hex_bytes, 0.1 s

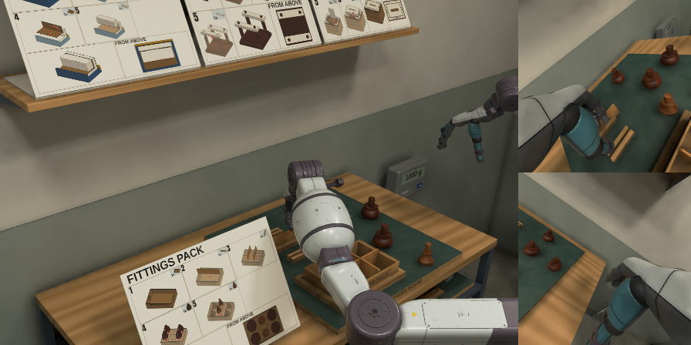R 685 759 1802, 0 100 0, -65 0 76, 119, tips 21 -14 152, 30 130 154, 6 130 155. L 143 907 1532, 6 100 -3, 28 -5 -96, 32, tips 21 -31 153, 30 -84 154, 5 -84 154. Base. Camera 1026, 1 43 90, 100 -3 0

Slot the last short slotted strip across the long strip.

8008008008008008000008008008008008008008008008007A579A80281D7EB72CBA4800800800800800800800800800800800800
